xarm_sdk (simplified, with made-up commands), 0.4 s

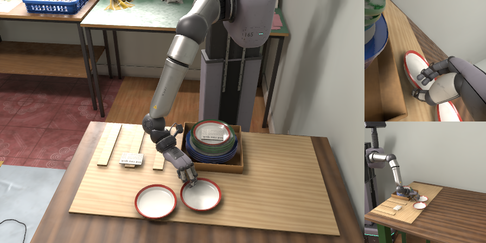R 564 -318 28, 29 17 -94, 82 47 34, 16, tips 13 25 104, 20 54 106, 5 54 105, -8 34 56. Base. Camera 1228 -450 796, -77 13 -62, 16 99 1
arm.set_servo_cartesian([563.7, -317.7, 28.3, 160.3, -0.2, 119.7])
arm.set_gripper_position(173)
arm.move_thumb(12.9, 24.6, 104.3)
arm.move_index(20.1, 53.6, 105.7)
arm.move_middle(5.0, 53.7, 105.3)
arm.move_ring(-8.4, 33.7, 55.7)
base.move(0.0, 0.0, 0.0)

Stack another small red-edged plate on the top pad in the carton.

arm.set_servo_cartesian([571.1, -313.0, 24.2, 160.2, -0.2, 119.7])
arm.set_gripper_position(46)
arm.move_thumb(12.0, 27.6, 104.3)
arm.move_index(20.3, 42.6, 105.0)
arm.move_middle(5.0, 45.9, 105.4)
arm.move_ring(-8.4, 33.5, 55.9)
base.move(0.1, 0.0, 0.0)
